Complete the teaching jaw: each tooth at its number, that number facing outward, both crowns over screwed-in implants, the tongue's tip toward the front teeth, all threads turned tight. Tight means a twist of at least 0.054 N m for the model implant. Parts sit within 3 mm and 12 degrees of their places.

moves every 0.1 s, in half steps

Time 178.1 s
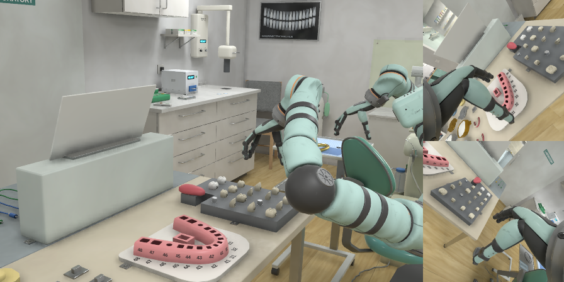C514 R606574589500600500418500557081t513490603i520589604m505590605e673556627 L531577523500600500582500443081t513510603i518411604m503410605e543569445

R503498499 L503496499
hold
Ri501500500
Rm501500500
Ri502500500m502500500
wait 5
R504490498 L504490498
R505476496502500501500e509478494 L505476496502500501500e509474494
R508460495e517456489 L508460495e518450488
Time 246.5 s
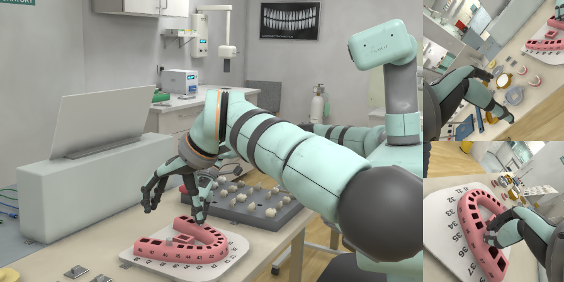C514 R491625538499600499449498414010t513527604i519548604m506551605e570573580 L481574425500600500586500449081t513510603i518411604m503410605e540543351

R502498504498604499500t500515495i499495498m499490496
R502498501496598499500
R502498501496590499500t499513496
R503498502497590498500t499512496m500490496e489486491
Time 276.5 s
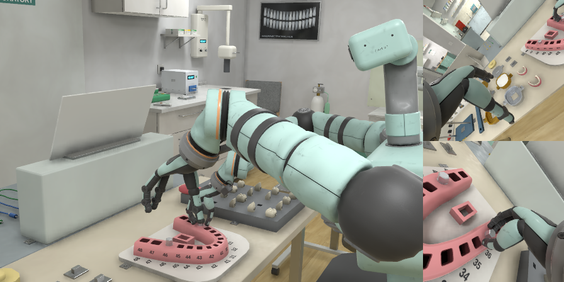C514 R490627538499600498404500528024t512521604i520557605m505558605e568564579 L482574426500600500586500449081t513510603i518411604m503410605e540543351

R503498499501392503500
R502498501499398504500
R499498504499404504500t500503500i500498500m500497500e507536507
R499498504501402503500t500504500i500496500m500496500
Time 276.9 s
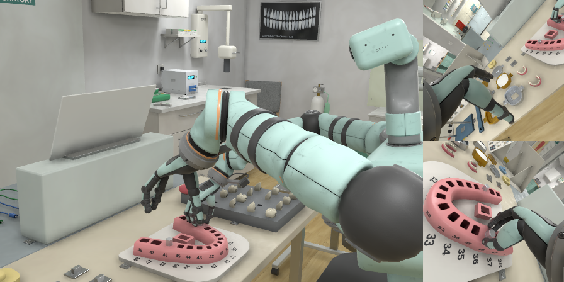C514 R490627538499600499412499452023t513522604i520558605m505557605e574568583 L481574425500600500586500449081t513510603i518411604m503410605e540543351

R501498503499396502500t500504500m500496500
R502496501499392502500t499503500i500496500m500496500
R502496497498406503500t499501500i500496500m500496500
R502498497497482501500t500498500
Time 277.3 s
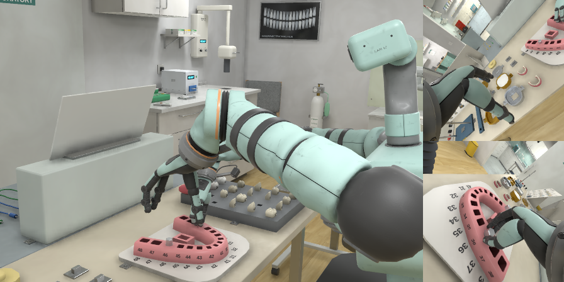C514 R490627538498600498469498405014t513526604i520553605m505552605e566578577 L481574426500600500586500449081t513510603i518411604m503410605e540543351

R504498498499566497500t501508497i499497499m500497498
R506498502499602497500t503523492i498492497m500491496
R507498500497608501500t505535482i497485493m499486491
R505496496496602499500t506536480i497483492m499484491e511430509
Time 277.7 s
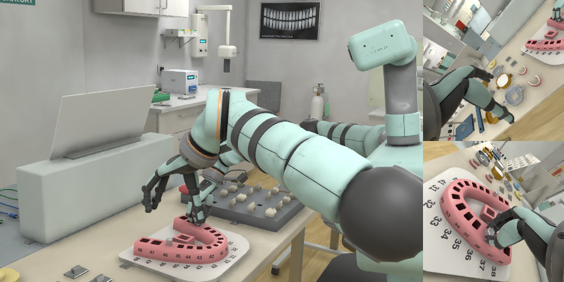C514 R490627539499600500419499442008t511529603i520551604m505549604e574570583 L482574426500600500586500449081t513510603i518411604m503410605e540543351

R504496493496594499500i497481491m499483490
R502496494497596498500t508533481e484484487
R502496494497604498500t508532482m500485492
R503496492497608501500t507530483i501483493m500487493
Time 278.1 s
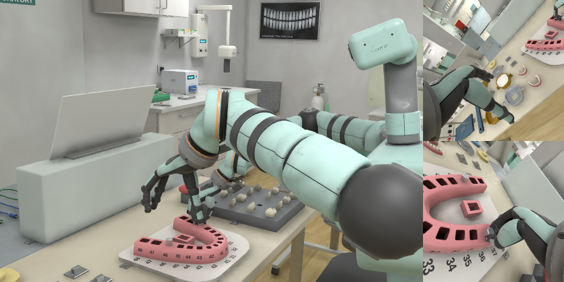C514 R490627539499600498401499513007t511530603i515552604m505547603e571564581 L481574426500600500586500449081t513510603i518411604m503410605e540542351

R501496491497610501500t506528486i502484494m499490495
R498496489497610498500t507522489i502487495m499498499e429476430
R496494488498610496500t506516493i499491497m499500501e428468417
R497494491501582498500t507513496i499492498
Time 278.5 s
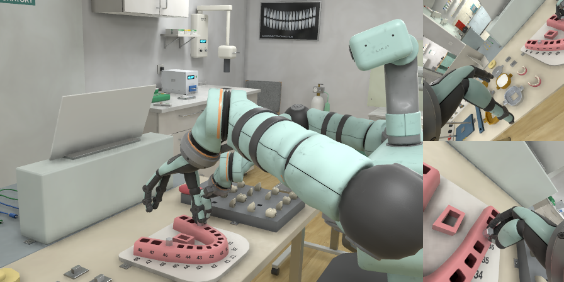C514 R491627539498600497443502582000t506534601i520550604m504542601e558559568 L482574426500600500586500449081t513510603i518411604m503410605e540543351

R497494493503542499500t508509498i499494499m500501502
Rt508506499i499495499m500502502
R494496494500498500500t507498501i499501500m501508503
Rt507489502i500507500m501513503
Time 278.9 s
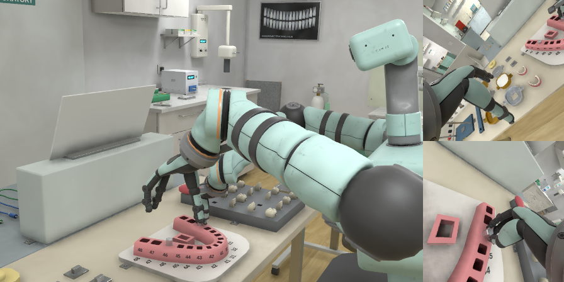C514 R491627539498600498458501591001t506533602i520550605m504544602e555558564 L482574426500600500586500449081t513510603i518411604m503410605e540543351

R496496495500498500500t507487502i500508500m501515503
Rt509486502i500508500
R499496497i500504501m500506501
Rt501497500
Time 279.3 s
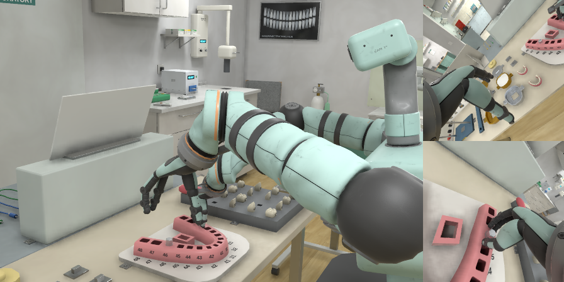C514 R489627538498600498457501590026t513520604i520559605m505558605e555558564 L481575425500600500586500449081t513510603i518411604m503410605e540543351

Rt499500500m500503500
R505498503
R507498504
Rm500499500
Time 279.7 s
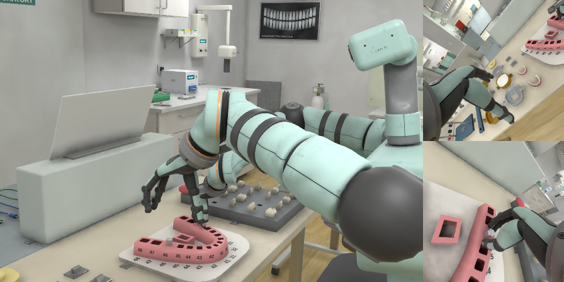C514 R490627538498600498457501590028t513519604i520559606m505561605e555558564 L481574425500600500586500449081t513510603i518411604m503410605e540543351

R503498502i500500499
hold
Rm500499500
hold
R503498502500474500500t500504499i500499500m500499500
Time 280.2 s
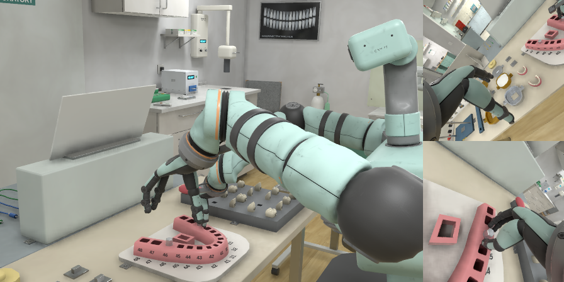C514 R490627538498600498454501589027t513520604i520559605m505559605e555558564 L481574425500600500586500449081t513510603i518411604m503410605e540543351

R503498499502436501500t501514496i499494499m500494498
R503498499501412503500t502525492i499489497m500489496
R503496502501404503500t503527489i498486496m499487495
R503496502501404503500t499492502i501504501m500504502
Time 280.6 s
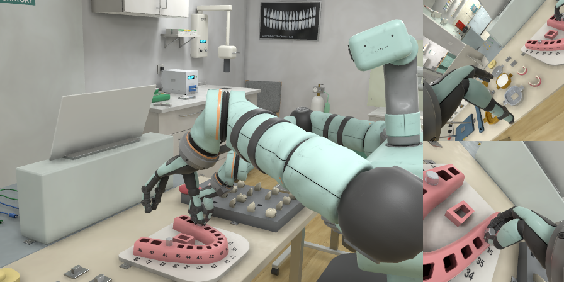C514 R491627538499600498409500543009t515531602i519552604m505552603e565563576 L482574425500600500586500449081t513510603i518411604m503410605e540543351

R502496504501404503500t498488503i501506502m500507503e551514543
R502496504499404504500t496486503i501507502m501508503
R501498503499404504500t497494501i500503501m501503501
R501498503501406503500t499506500i500495500m500495500
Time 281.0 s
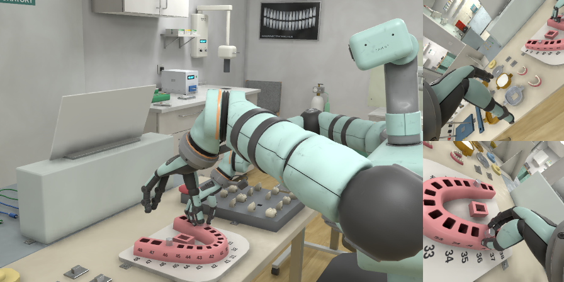C514 R491627538499600499404499471026t513520605i520559606m506559606e574565583 L481574425500600500586500449081t513510603i518411604m503410605e540542351

R501498503501410503500
R501498503498410503500t500502500i500494500
R500498500499406502500t500503500i500499500m500499500
R501496498499446502500t502517495i499493498m500493497
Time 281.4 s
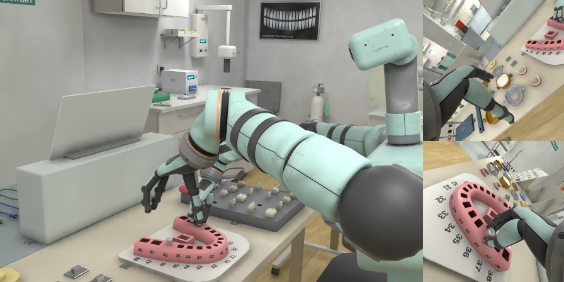C514 R490627539498600498442498419017t513524605i520554606m505553605e572573582 L481574426500600500586500449081t513510603i518411604m503410605e540542351

R503498499497524501500t503531486i497485494m499487493
R504498501498578499500t505539477i497479491m499481490
R506496499497592498500t505534479
R504496498497590498500t507533480
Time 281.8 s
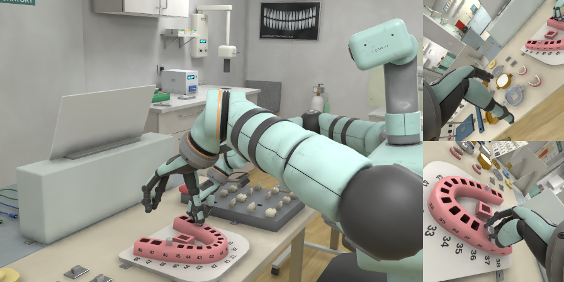C514 R490627540499600498408498460000t508536601i527549604m504544601e574566584 L482574426500600500586500449081t513510603i518411604m503410605e540543351

R503496492497590498500t510527485m500492497
R503496492498592499500t510520491i490486495m500494499
R500496493498594499500t507513495i492492498m501496499
R498496496498594499500t507505499i493495499m501499500
